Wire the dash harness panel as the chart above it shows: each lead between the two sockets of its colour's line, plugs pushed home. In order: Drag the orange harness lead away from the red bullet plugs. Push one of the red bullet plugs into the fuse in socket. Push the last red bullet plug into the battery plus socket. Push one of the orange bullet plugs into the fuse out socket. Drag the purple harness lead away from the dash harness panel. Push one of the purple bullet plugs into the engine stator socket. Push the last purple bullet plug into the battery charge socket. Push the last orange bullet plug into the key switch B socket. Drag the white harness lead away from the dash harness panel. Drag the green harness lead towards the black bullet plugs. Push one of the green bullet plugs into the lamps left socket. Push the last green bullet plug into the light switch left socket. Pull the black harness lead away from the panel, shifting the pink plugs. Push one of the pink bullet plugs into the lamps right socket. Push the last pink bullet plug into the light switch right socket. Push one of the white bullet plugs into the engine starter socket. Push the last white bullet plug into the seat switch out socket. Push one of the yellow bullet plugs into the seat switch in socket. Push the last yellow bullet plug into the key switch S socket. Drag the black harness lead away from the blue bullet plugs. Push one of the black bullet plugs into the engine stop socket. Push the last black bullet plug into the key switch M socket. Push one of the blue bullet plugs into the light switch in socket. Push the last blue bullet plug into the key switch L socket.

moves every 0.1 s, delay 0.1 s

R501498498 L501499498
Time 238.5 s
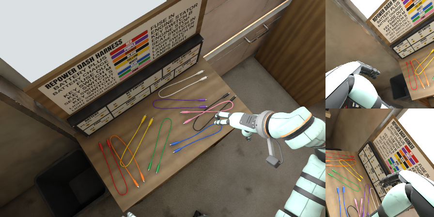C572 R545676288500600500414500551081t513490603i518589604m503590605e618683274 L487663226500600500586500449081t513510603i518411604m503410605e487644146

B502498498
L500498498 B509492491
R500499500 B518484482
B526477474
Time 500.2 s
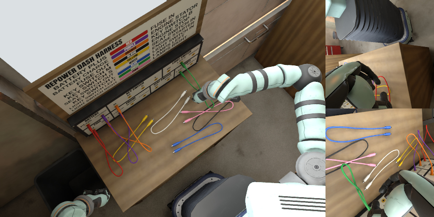C572 R535733341513573568426552458011t515523590i514556592m505537562e617694335 L438732247462580547409458498011t514477590i514444591m505464563e446674159

R539520495493522514500
R538519496493523514500
R536519497493523515500
R535518497493523515500
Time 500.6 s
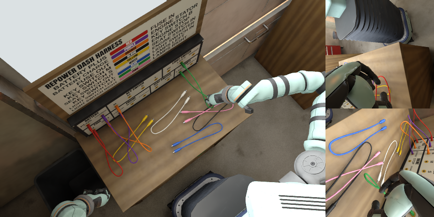C572 R552743338517582554407532481011t515523590i514556592m505537562e638696330 L438732247462580547409458498011t514477590i514444591m505464563e446674159

R533517498491522514500
R531517499489520513500
R527518500487517513500
R522518500486513511500
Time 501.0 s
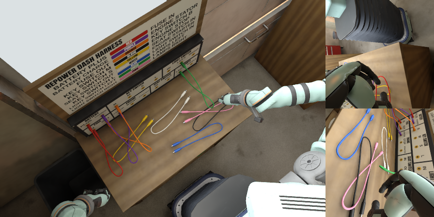C572 R565751337515591539401513508011t515523590i514556592m505537562e655691320 L438732247462580547409458498011t514477590i514444591m505464563e446674159

R515520500488508508500
R509522500492504506500
R505518500495502503500
R502512500
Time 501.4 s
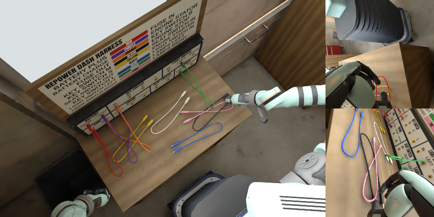C572 R573761337505598519403500524011t515523590i514556592m505537562e660689315 L438732247462580547409458498011t514477590i514444591m505464563e446674159

R500510499
R501510498
R501508499
R500505499
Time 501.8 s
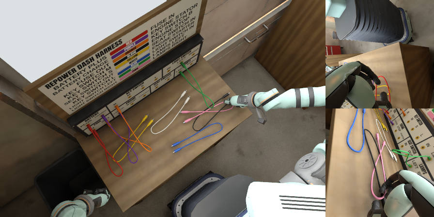C572 R573767337504599517403500525011t515523590i514556592m505537562e660693315 L438732248462580547409458498011t514477590i514444591m505464563e446674159

R500502499
hold
hold
Rt500505500i500496500
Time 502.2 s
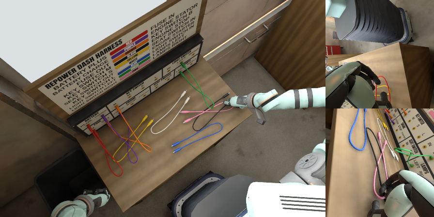C572 R573768337504598517403500525011t515523590i514556591m505537562e660694315 L438732247462580547409458498011t514477590i514444591m505464563e446674159

hold
Ri500496501
Ri500496501
Ri500496501
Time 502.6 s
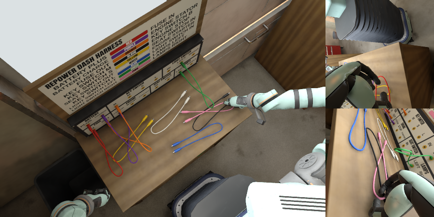C572 R573768337504598517403500525005t515527590i515553591m505537562e660695315 L438732247462580547409458498011t514477590i514444591m505464563e446674159

Rt500501500i501495500
Rt500501500i501495500
Rt500503500i501495500
Rt500503500i500495500
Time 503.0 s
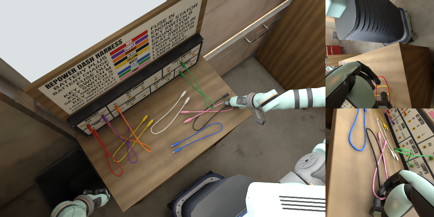C572 R573768337504598517403500525001t515529590i516549591m505537562e660694315 L438732247462580547409458498011t514477590i514444591m505464563e446674159

Rt500504500
Rt500504500i500496500
Rt500504500i500496500
Rt500504500
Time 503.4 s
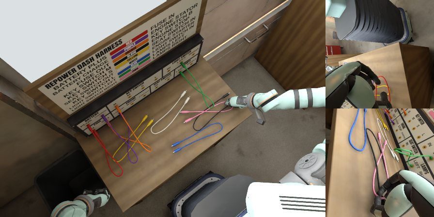C572 R573768337504598517403500525000t515532591i516546592m505537562e660694315 L438732247462580547409458498011t514477590i514444591m505464563e446674159

R502501500t500505499i500499500
Rt500502498i500497499
Rt501505497i501494497m500500498
Rt501507495i502492495m500500497
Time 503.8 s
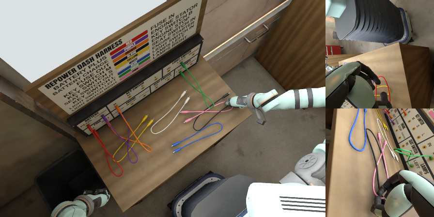C572 R573768337504598517403500525000t514533591i516546592m505537562e660694315 L438732247462580547409458498011t514477590i514444591m505464563e446674159

Ri502492496
Rt501508496m500500497
hold
Rm500500497
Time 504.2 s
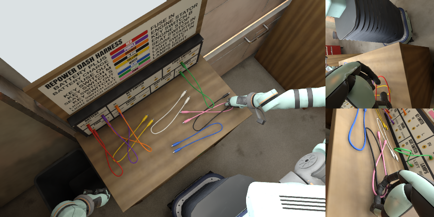C572 R573768337504598517403500525000t516532591i519545591m505537559e660694315 L438732248462580547409458498011t514477590i514444591m505464563e446674159

hold
Rm500500497
hold
Rm500500498
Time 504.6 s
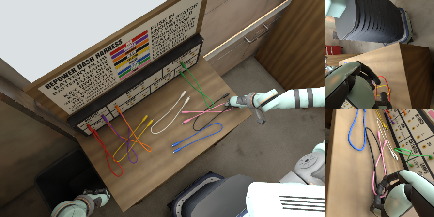C572 R573768337504598517403500525000t516532591i519545591m505537556e660694315 L438732247462580547409458498011t514477590i514444591m505464563e446674159

Rm500500498
Rm500501498
hold
R501498498
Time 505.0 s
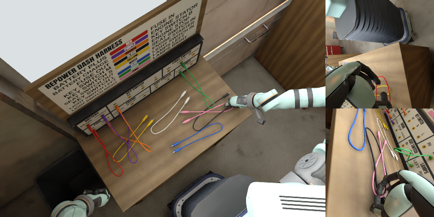C572 R573768337504598517403500525000t516532591i519545591m505537553e660694315 L438732247462580547409458498011t514477590i514444591m505464563e446674159

R500494498
R499489498
R497484497499500500500t499506497i498495498
R495480494498500501500t499504498i497497499
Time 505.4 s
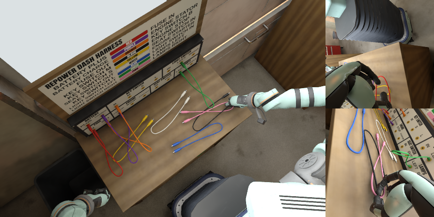C572 R572765336504599516403500525000t516532591i519545592m505538553e660693315 L438732248462580547409458498011t514477590i514444591m505464563e446674159

R493476493498500501500i498497498m500500501
R490472491497500501500m500499502
R488469489496500501500
R485466487495499501500
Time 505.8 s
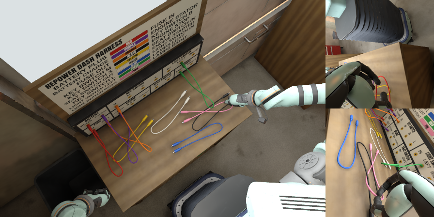C572 R568754333503599512403500525000t515532591i516545592m505537554e659687316 L438732247462580547409458498011t514477590i514444591m505464563e446674159

R484463486494499501500i500496498m500500501
R482461485494500502500t501505497i501495498
R482460484493500502500t501506496i501494497m500501499
R482459484492500502500t501507496
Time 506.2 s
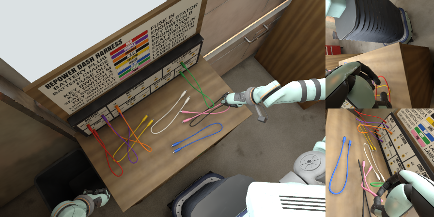C572 R561738327501600504403500525000t515532591i516545592m505537555e656683318 L438732247462580547409458498011t514477590i514444591m505464563e446674159

R483459486492500502500t501508496i501493496
R486460488492500502500m500500499
R488461489492500503500
R490464491492500503500m500500499
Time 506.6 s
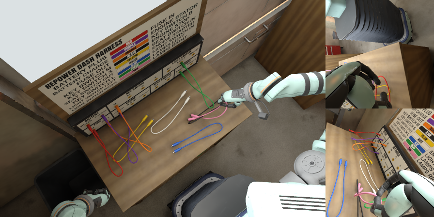C572 R554721320498600492403500525000t515532591i516545592m505538554e651681321 L438732248462580547409458498011t514477590i514444591m505464563e446674159

R493466493493500502500
R495470495494500501500
R497474496495499501500t500505497i500496498
R499478498497499501500t500504498m500500501
